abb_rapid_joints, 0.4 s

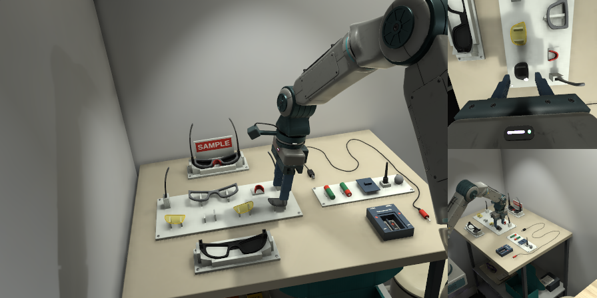R joints 9 39 25 94 -5 48 -76, 599 131 65, -1 21 -98, 100 1 0, 53. Torso joints 511. Camera -210 304 621, 88 -5 -46, -11 -99 -11
MoveAbsJ [8.8,39.1,25.3,94.2,-5.2,47.6,-76.2], vmax, fine, tool0;
g_MoveTo 53.0;
Set_torso [510.8];

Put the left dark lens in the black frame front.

MoveAbsJ [7.6,40.9,24.5,95.2,-5.7,44.4,-74.9], vmax, fine, tool0;
g_MoveTo 47.0;
